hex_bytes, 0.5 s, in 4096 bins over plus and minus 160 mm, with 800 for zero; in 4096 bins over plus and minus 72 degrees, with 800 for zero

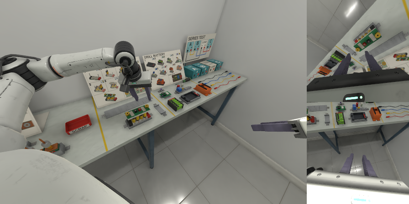R 423 332 246, -12 82 56, 98 0 21, 36. L -54 332 430, 14 93 35, -99 12 7, 58. Base. Head 27 40. Camera 515, 0 64 77, 100 0 0

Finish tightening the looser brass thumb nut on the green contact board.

800800800800800800B8781D80E79981D7B580686D800800800800800
